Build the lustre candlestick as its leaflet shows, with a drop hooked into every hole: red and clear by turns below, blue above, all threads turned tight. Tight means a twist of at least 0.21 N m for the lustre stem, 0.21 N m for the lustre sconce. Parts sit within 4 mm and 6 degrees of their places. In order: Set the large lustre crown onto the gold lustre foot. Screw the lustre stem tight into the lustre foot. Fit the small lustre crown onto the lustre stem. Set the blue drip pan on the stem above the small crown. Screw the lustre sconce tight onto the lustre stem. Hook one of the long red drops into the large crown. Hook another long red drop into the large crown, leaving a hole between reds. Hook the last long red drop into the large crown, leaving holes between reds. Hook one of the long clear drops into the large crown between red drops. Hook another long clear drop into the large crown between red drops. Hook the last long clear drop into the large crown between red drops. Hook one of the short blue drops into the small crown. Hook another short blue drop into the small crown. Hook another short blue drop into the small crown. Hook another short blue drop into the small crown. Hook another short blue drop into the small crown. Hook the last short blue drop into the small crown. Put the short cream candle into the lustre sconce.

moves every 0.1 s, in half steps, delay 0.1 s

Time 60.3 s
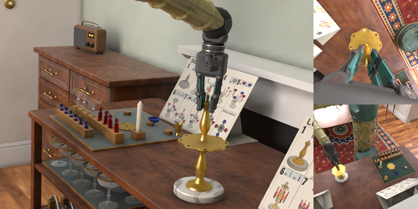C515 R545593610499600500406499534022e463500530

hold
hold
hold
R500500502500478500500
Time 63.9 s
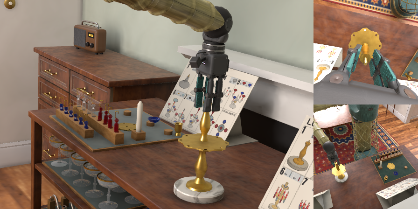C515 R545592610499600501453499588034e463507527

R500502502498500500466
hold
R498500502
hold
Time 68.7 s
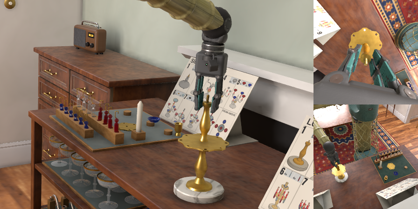C515 R545593610500600500406499534034e463499530

R500498502500446502500
R500500502502418500500
R498500502502406500500
R498500500500402500500
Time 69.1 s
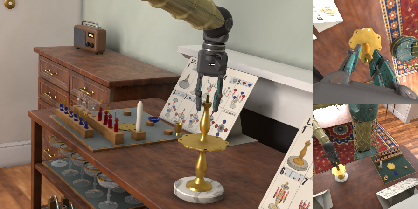C515 R545593610499600501401499490034e463500530

R500500500500402498500
R498502502502402498500
R498502502502400500500e498510494
R498500500502400500500
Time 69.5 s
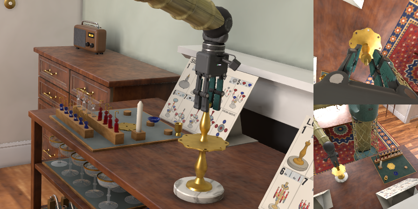C515 R545592610499600500434500425034e463501529

R498502500502402500500
R500500502502402500500
R498500502500400500500
R498500502500400498500
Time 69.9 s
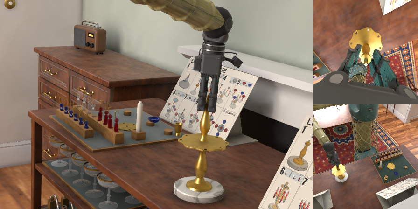C515 R545592610499600501503501400034e463502529

R498502500502402500500
R498502500502402500500
R500502500502400500500e498510494
R500500502502400500500
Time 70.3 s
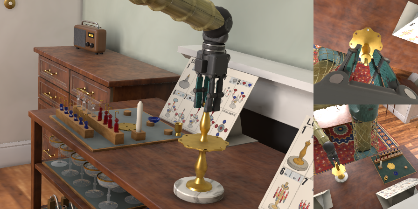C515 R545592610499600501571501429034e463504528

R498500502502402500500
R498500502502402498500
R498502502500400498500
R498502502500400500500
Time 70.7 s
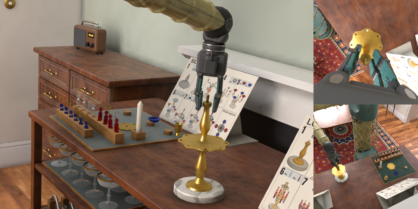C515 R545592610499600501600501497034e463504528

R498500502500402500500
R498500500502402500500
R498500500502400500500e500508496
R500502502502400500500
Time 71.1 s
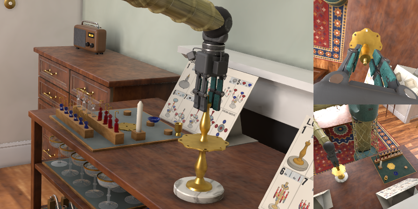C515 R545592610499600501575500566034e463505528

R500502502502402500500
R498500502500402498500
R498500502500402498500
R498500502502400500500
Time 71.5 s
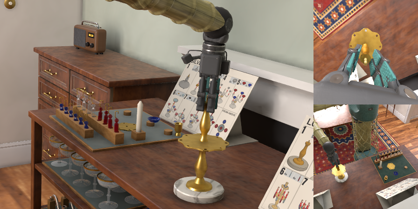C515 R545592610499600500509500600034e463506528

R498500500502404500500
R500500500500434500500
R500500502500474500500
hold
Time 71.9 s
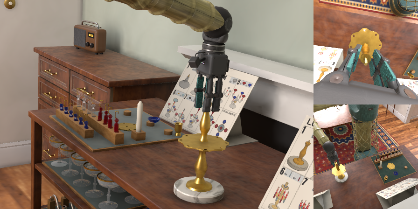C515 R545592610499600501453499588034e463506528

R498500502500500500466
hold
R498502500
hold
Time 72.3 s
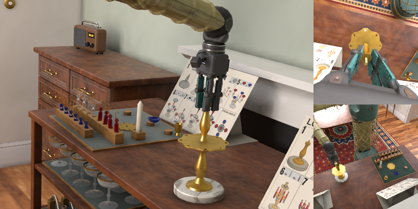C515 R545592610499600501453499588023e463506528

R498502502500504500500
R498502502500534500500
R498502502498574500500e500502500
R498502502498594500500
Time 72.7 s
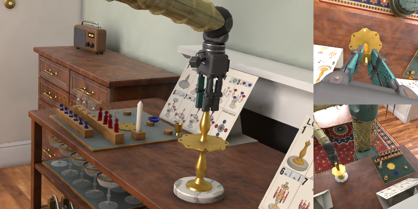C515 R545592610499600501470499595022e463506527

R498502502498598500500
R498502502498600500500
R498502502498600500500
R498502502498600500500
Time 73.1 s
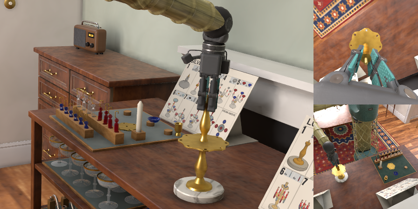C515 R545592610499600501543499590022e463506527

R498502504498598502500
R498502504498598502500e502496504
R498502504498600502500
R498502504498600502500
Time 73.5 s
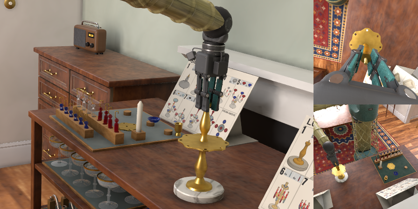C515 R545592610499600501593500536022e463505527

R498502504498598502500
R498500504498600502500
R498500504498600502500e502498502
R498500504498598502500
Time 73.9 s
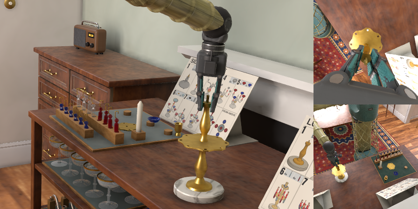C515 R545592610500600501593501462022e463504528

R500500504498598502500
R500500504500600502500
R500500504500600500500
R500500504498600500500
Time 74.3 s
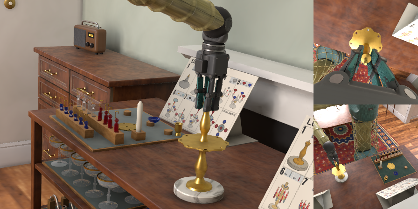C515 R545592610499600500542501409022e463503528

R500500502498600500500
R500500504498598500500e498500498
R500500502498598500500
R500500502498600500500
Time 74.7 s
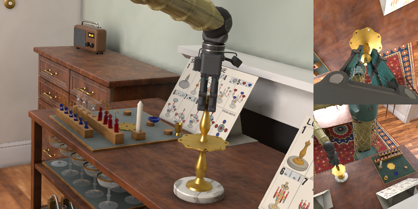C515 R545593610499600501469500405022e463502528

R500500502498600500500
R500500502498600500500
R500500502498598502500
R500500502498598502500
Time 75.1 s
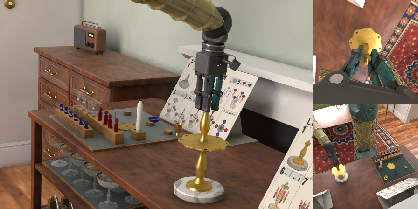C515 R545593610499600501412500452022e463501529

R498500502496600502500
R498500502496600502500
R498500502498580502500
R498500502500540502500
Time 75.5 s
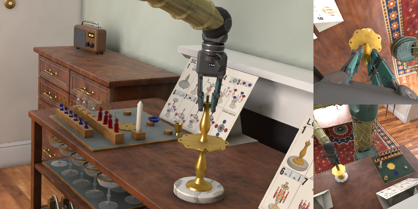C515 R545593610500600501403499524022e463499530

R498500502500512502500
hold
hold
R498500502500500502512
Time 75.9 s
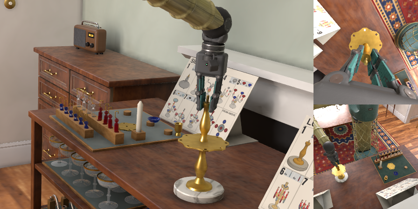C515 R545593610500600501406499534022e463498530

hold
hold
hold
R500500502500480500500e500506498
